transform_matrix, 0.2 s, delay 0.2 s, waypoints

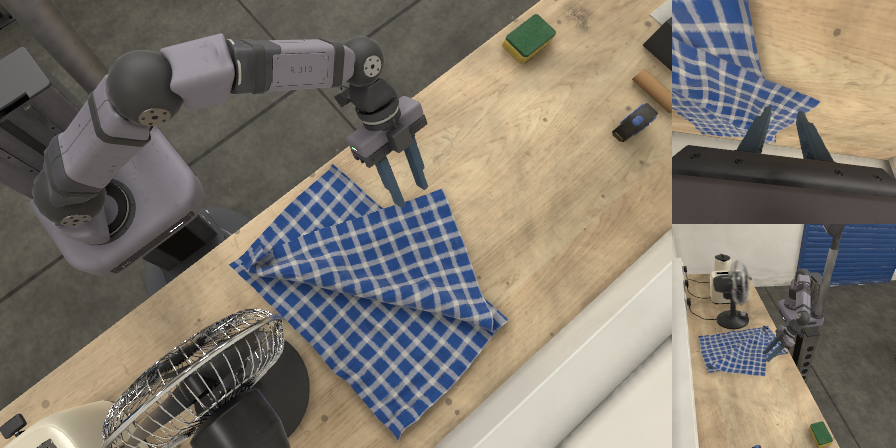R 397 470 74, 60 -1 -80, 1 100 -1, 44. Camera 536 183 926, -20 16 -97, 63 78 0
matrix: -0.802 0.006 0.597 0.397 -0.003 1.000 -0.014 0.470 -0.597 -0.013 -0.802 0.074; gripper: 0.044

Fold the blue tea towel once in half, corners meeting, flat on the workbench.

matrix: -0.741 0.137 0.657 0.403 0.103 0.991 -0.090 0.497 -0.663 0.002 -0.748 0.063
